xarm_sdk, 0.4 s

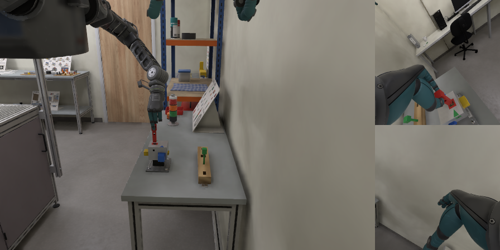R 438 -411 588, 0 0 -100, 100 0 0, 96, tips 15 -12 123, 21 106 124, 4 106 125, -13 107 122. L 269 223 191, 2 1 -100, -4 100 1, 7, tips 16 -31 124, 16 -60 125, 6 -45 62, -10 -43 56. Base. Camera 432 -763 557, -2 94 -34, 100 3 1
right.set_servo_cartesian([437.6, -410.7, 588.1, -180.0, 0.0, 90.0])
right.set_gripper_position(850)
right.move_thumb(14.9, -12.0, 123.1)
right.move_index(21.1, 105.6, 124.2)
right.move_middle(3.9, 106.3, 125.3)
right.move_ring(-12.5, 106.7, 121.6)
left.set_servo_cartesian([269.5, 223.2, 191.3, 179.2, 1.2, -177.8])
left.set_gripper_position(61)
left.move_thumb(15.5, -30.7, 123.9)
left.move_index(15.5, -60.2, 125.1)
left.move_middle(6.5, -45.1, 62.4)
left.move_ring(-9.9, -43.0, 55.9)
base.move(0.0, 0.0, 0.0)

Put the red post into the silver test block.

right.set_servo_cartesian([437.8, -410.8, 588.1, -180.0, -0.1, 90.0])
left.set_servo_cartesian([270.2, 224.3, 187.1, 179.1, 1.0, -181.1])
left.set_gripper_position(0)
left.move_thumb(16.6, -46.6, 119.0)
left.move_index(18.5, -45.6, 119.7)
left.move_middle(6.4, -45.1, 62.4)
base.move(0.0, 0.1, 0.0)
